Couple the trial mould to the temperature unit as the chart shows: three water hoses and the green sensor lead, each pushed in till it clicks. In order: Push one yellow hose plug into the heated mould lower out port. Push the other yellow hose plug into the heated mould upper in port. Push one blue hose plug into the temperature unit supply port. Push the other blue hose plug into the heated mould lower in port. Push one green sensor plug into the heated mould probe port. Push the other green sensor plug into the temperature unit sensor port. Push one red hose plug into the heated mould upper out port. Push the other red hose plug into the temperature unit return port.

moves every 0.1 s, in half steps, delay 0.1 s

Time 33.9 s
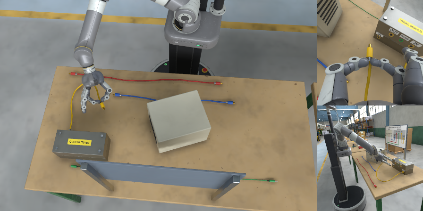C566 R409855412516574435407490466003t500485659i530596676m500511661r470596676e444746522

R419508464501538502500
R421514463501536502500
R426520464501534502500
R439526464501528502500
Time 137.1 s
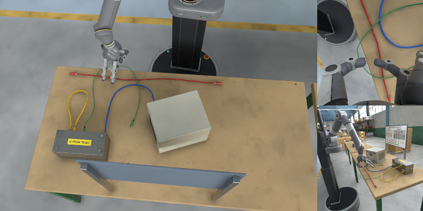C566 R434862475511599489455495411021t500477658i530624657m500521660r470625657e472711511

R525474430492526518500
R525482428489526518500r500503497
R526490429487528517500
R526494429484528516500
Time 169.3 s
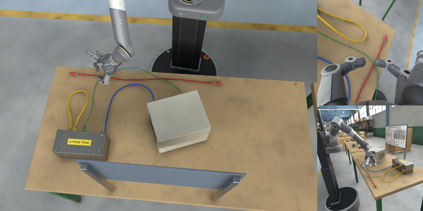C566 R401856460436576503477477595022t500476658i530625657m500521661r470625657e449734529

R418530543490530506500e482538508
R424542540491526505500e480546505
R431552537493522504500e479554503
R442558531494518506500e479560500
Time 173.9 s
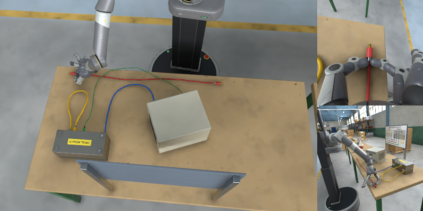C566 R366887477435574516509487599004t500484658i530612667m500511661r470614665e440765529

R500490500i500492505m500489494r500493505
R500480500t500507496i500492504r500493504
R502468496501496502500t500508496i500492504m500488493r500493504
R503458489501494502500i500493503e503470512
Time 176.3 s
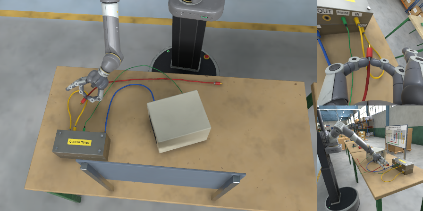C566 R395856419441564451420460545003t500484659i530596676m500510661r470596676e447743522

R535506441508466507500
R533514442508466507500i500498501r500499501
R530520444506470506500
R525524447506476506500
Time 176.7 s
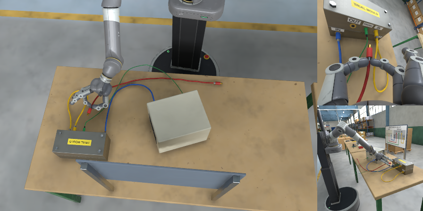C566 R402859405451565442414453520003t500484659i530595676m500510661r470596676e448745515

R518526451505482504500
R512526456504488502500
R505520465
R501516474e501526481
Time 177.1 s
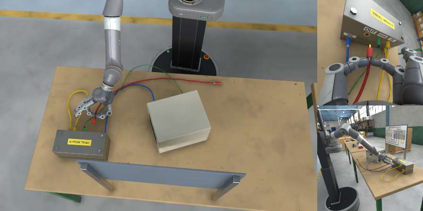C566 R406864395457566438414450508003t500484659i530594677m500510661r470595677e451750506

R498510480t500515490m500477484e498522489
R497506488t500512493i500498501m500482489r500499500e501512490
R500504493t500509495i500497501m500487492r500498500e503504494
Ri500499500
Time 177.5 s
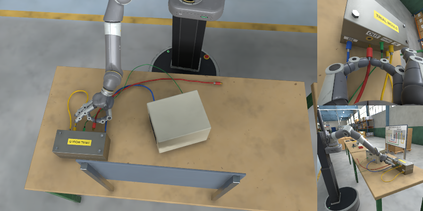C566 R406866391457566438414450508003t500484659i530594677m500510661r470594677e451754504

hold
R498498501i500502499r500501500
hold
hold
hold
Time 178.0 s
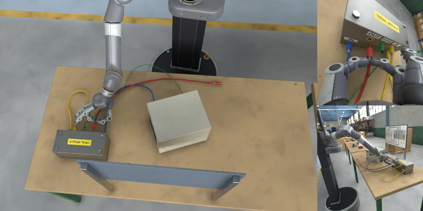C566 R406867391457566438414450508003t500484659i530594677m500510661r470594677e451754504

R501500497498498501500
R500500493494496501500
R498500489489494502500
R498500489488494500500m500485491r500501499
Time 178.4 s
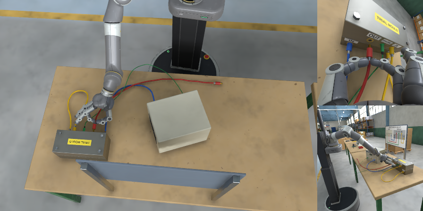C566 R406867389458563435414450508003t500484659i530594677m500510661r470594677e448758507

R498500489489496502500
R499498491491496501500m500486492
Rm500487492
hold
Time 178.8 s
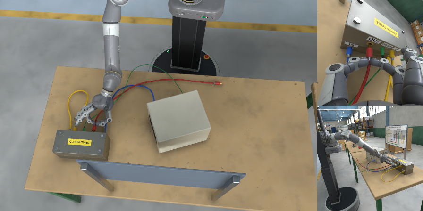C566 R405866387459559430414450508003t500484659i530594677m500510661r470595676e446763511

hold
hold
hold
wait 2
R503500501
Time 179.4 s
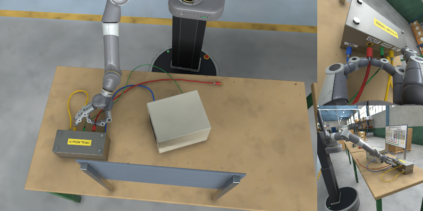C566 R405866387460559430414450508003t500484659i530594677m500510661r470595676e445763511

R502502496
R500500493
R499500491
R499498491
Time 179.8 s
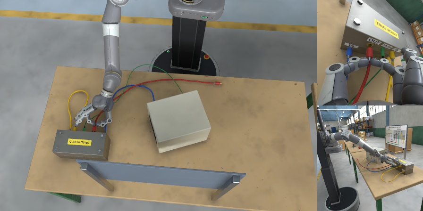C566 R406867386460559430414450508003t500484659i530594677m500510661r470595676e446763510

R501498490m500485491
R501498486t500511494i500501500m500483490
R500500484t500512493m500481488
R502498483t500514491m500479486
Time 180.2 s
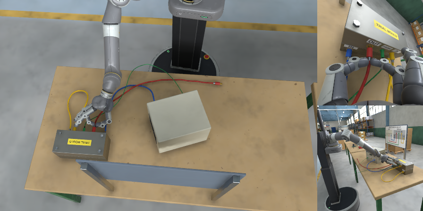C566 R405867385459559430414450508003t500484659i530595676m500510661r470595676e447763508

R504498484t500515490m500477484
R505496481t500516490m500475483
R503498477
R503498477
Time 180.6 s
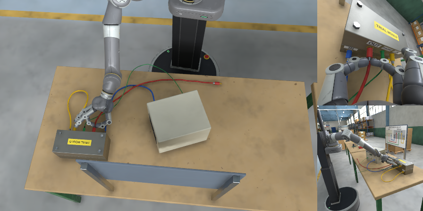C566 R406866384459559430414450509003t500484659i530595676m500510661r470595676e447763507

hold
hold
R503498489
R502500492
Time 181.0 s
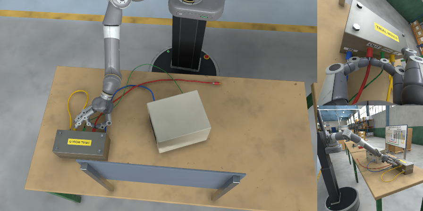C566 R406866383459559430414450508003t500484659i530595676m500510661r470595676e447763507

R501502497
R500502500
R499502503
R499502503
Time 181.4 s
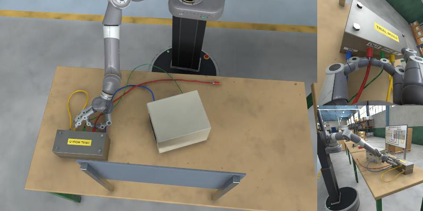C566 R406866383460559430414450508003t500485659i530595676m500510661r470595676e447763507

Rt500515490i500499500m500476484r500499501
R500502504t500516490m500475483
Rt500516489m500474482
hold
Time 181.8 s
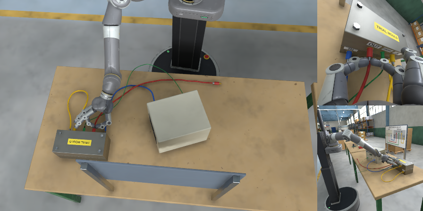C566 R406867384460559430414450508002t500485659i530594677m500510662r470594677e447764508

R499500503t500517489i500501500
R500500500
hold
hold
hold
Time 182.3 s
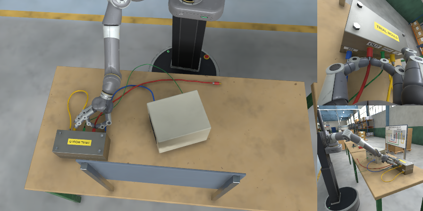C566 R406867384460559430414450508002t500485659i530595677m500510662r470594677e447764508

R500500500
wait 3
Rr500501499
Rt500512492i500507497m500481487r500507496
Rt500501497i500517491m500497494r500517491
Rt500492500i500521487m500509498r500527483
Rt500491499i500517488m500512499r500520487
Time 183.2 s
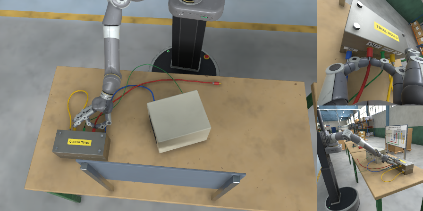C566 R405867383459559430414450508004t500484658i530610669m500511659r470611668e447764507

Ri500512490m500512501r500514489
Ri500510492m500505501
hold
hold
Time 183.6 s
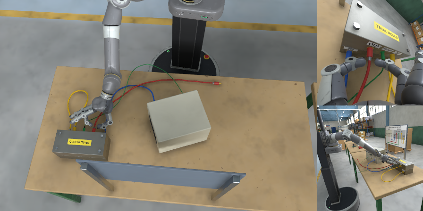C566 R406867384460559430414450508022t500476658i530625657m500522660r470624657e447764508

R502496503
R501494506
R504486511
R509478516
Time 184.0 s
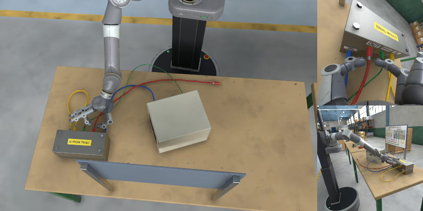C566 R406865385459559430414450508023t500476658i530625657m500522660r470625657e447762509

R517468522501498502500
R526464529501496502500
R540466537503494501500
R553470543503490501500
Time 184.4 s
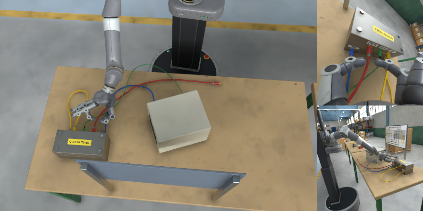C566 R412858391461559429414449506023t500476658i530625657m500522660r470625657e446753515

R567478544503486501500
R578488547504482500500
R585496548505480497500e497472543
R591500546507478496500e496478541
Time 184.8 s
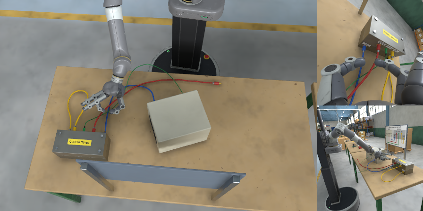C566 R429855402469561427414449494023t500476658i530625657m500522660r470625657e445745525

R594502547507476496500e497482539
R593504550505476497500e497484539
R592502551504474495500
R591502554504472495500
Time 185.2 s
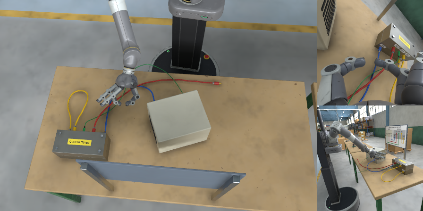C566 R449855412484564425416452477023t500476658i530625657m500522660r470625657e445741533

R589504557504472495500
R587504558504472495500
R587502558503470494500
R586502557504470491500
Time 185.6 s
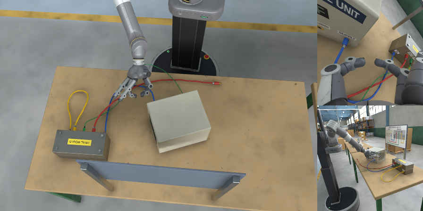C566 R469855425501567426421455458023t500476658i530625657m500522660r470625657e445739543

R587506554505468488500
R587508551506468487500
R586508549509466488500
R584506549509466488500
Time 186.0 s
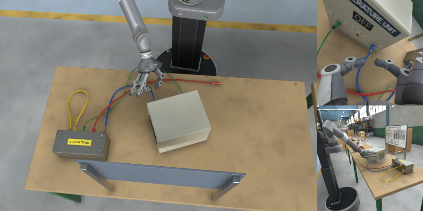C566 R488857437523569432430463439023t500476658i530625657m500522660r470625657e445739548

R582506550509466488500
R580504551509464488500
R581500552512464489500
R583498551513466490500
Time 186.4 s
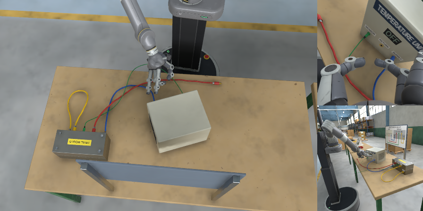C566 R507857448545570445446473421023t500476658i530625657m500522660r470625657e445738549

R587500547513468490500
R589502543514470492500
R593508534513474495500
R598516522510478497500
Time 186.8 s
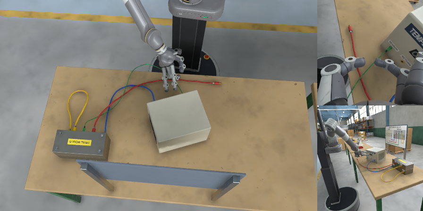C566 R527858458559572463463483409023t500476658i530625657m500522660r470625657e447735538

R600524514509480499500
R597532509507484505500
R594540506507486508500
R588544505504488507500
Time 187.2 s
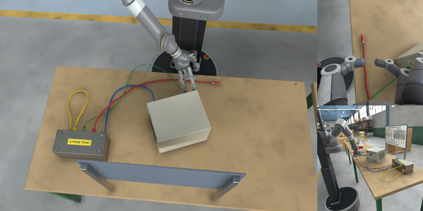C566 R548865460561575475476488404023t500476658i530625657m500522660r470625657e453737512

R573546502502492508500
R557546502501496506500
R541542499500496504500
R527536498
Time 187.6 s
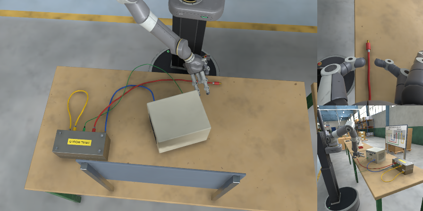C566 R562875460559578479481488403023t500476658i530625657m500522660r470625657e461744492

R513524499
R506516499
R502508499
hold
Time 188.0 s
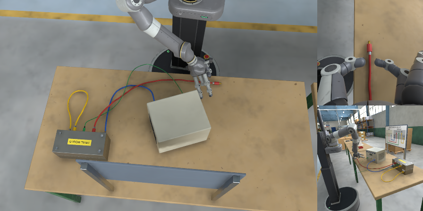C566 R564879460559578479481488403023t500476658i530625657m500522660r470625657e463748488

hold
hold
R503504498501498502500
R508508498501496502500
R516514495500492500500
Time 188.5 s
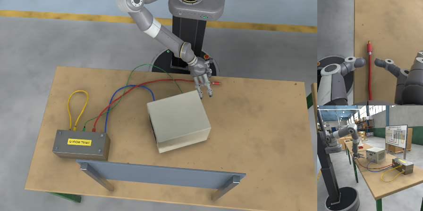C566 R564880460559578480482488402023t500476658i530625657m500522660r470625657e464748487

R521520492500490500500
R520522491500490500500
R517520493500492500500
R511518496
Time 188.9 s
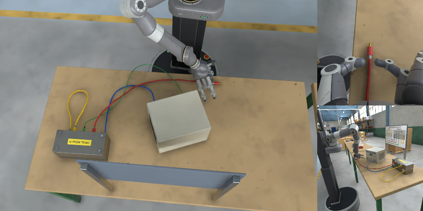C566 R569884458560578484489488401023t500476658i530625657m500522660r470625657e468753481

R504514500500498500500
R500510500
R500506500
hold
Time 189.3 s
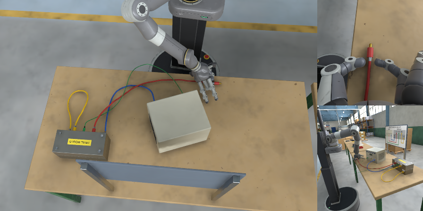C566 R570887458561578485491488401023t500476658i530625657m500522660r470625657e468755480

R500502500t500505500m500496500
Rt500506500m500495500
Rm500495500
Rm500495500
